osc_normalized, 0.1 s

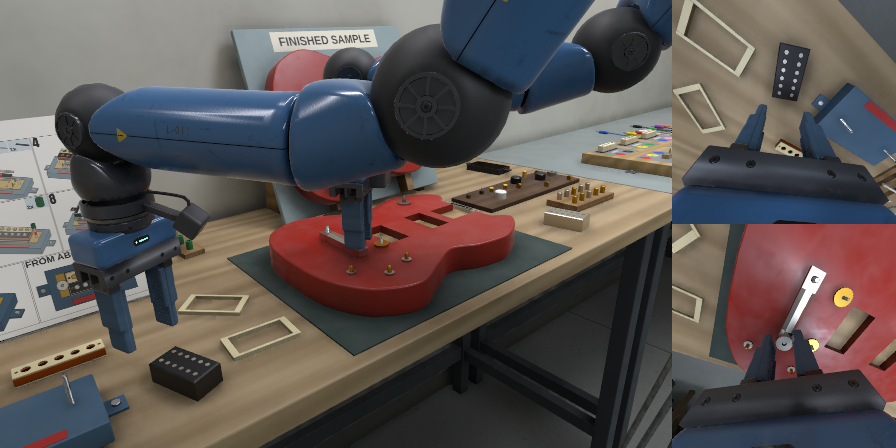R 498 106 79, -1 0 -100, 42 -91 0, 28. L 541 416 60, 0 0 -100, -24 97 0, 48. Base. Camera 58 587 340, 67 -66 -35, -72 -70 -5

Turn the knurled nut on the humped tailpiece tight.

[0.000, 0.000, 0.000, -0.001, 0.000, -0.005, 0.75, 0.000, 0.000, 0.000, 0.000, 0.000, 0.000, -0.02, 0.000, 0.000, 0.000]
